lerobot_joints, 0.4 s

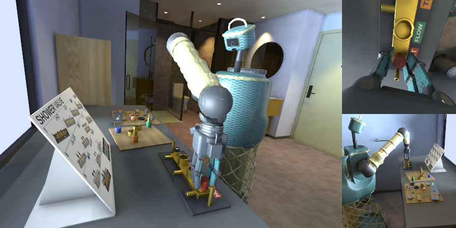R joints 123 -7 48 74 -40 -64 5, 780 222 62, 0 0 -100, -77 64 0, 36. Torso joints 499. Base. Camera 1194 411 364, -75 -61 -25, -65 76 9
{"j1.pos": 123.3, "j2.pos": -6.8, "j3.pos": 48.2, "j4.pos": 74.4, "j5.pos": -39.9, "j6.pos": -64.1, "j7.pos": 5.3, "grip.pos": 32, "t1.pos": 499.2, "forward.pos": 0.0, "left.pos": 0.0, "turn_left.pos": 0.0}

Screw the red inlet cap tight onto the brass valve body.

{"j1.pos": 119.3, "j2.pos": -3.7, "j3.pos": 55.1, "j4.pos": 74.7, "j5.pos": -48.9, "j6.pos": -67.6, "j7.pos": -34.0, "grip.pos": 32, "t1.pos": 499.1, "forward.pos": 0.0, "left.pos": 0.0, "turn_left.pos": 0.0}
